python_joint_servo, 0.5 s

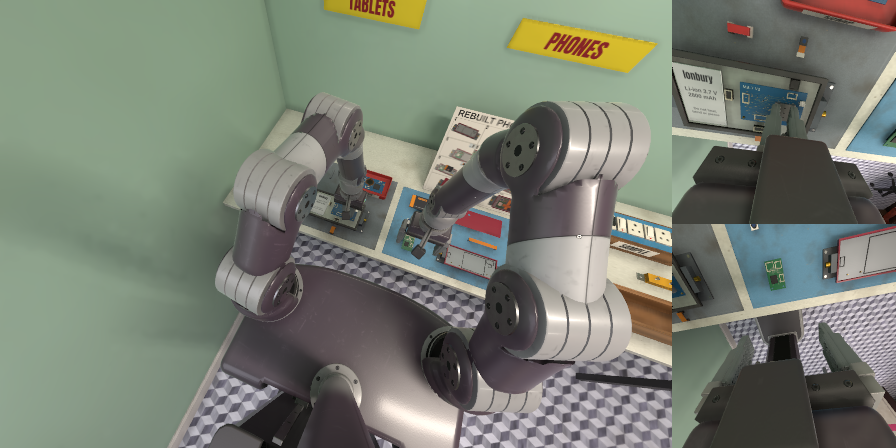R joints -19 22 24 121 0 13 19, 335 -92 165, 0 0 -100, 0 -100 0, 94. L joints -7 40 43 81 0 15 7, 429 141 43, 1 0 -100, 0 -100 0, 13. Torso joints 811. Camera -5 22 843, 41 16 -90, 36 -93 0
right.servo_j([-0.338, 0.385, 0.421, 2.104, -0.001, 0.233, 0.338])
right.gripper.move(0.094)
left.servo_j([-0.128, 0.700, 0.758, 1.409, -0.004, 0.265, 0.128])
left.gripper.move(0.013)
torso.move(0.811)

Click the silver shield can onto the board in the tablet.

right.servo_j([-0.338, 0.380, 0.419, 2.106, -0.001, 0.237, 0.338])
left.servo_j([-0.129, 0.693, 0.762, 1.417, 0.004, 0.262, 0.120])
torso.move(0.810)
